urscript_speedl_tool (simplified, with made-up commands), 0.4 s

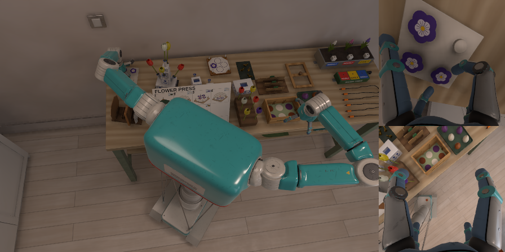R 567 1036 580, 18 94 28, 26 23 -94, 126, tips 0 -80 119, 80 0 119, 0 80 119, -80 0 119. L -375 1365 1025, 1 100 0, 93 -1 -37, 48, tips 0 31 111, 96 0 109, 0 -31 112, -93 0 111. Base. Camera 1390, 4 89 45, 100 -4 0

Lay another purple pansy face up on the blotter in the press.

right: speedl(in_tool([0.000, 0.000, 0.000, 0.00, 0.00, 0.00]), a=5)
right: rq_move(0)
right: set_thumb([0.000, 0.000, 0.000])
right: set_index([0.000, 0.000, 0.000])
right: set_middle([0.000, 0.000, 0.000])
right: set_ring([0.000, 0.000, 0.000])
left: speedl(in_tool([0.000, -0.001, 0.026, 0.00, 0.00, -0.07]), a=5)
left: rq_move(172)
left: set_thumb([0.000, -0.010, 0.000])
left: set_index([0.000, 0.000, 0.000])
left: set_middle([0.000, 0.008, 0.000])
left: set_ring([0.000, 0.000, 0.000])
set_base([0.000, 0.000, 0.000])
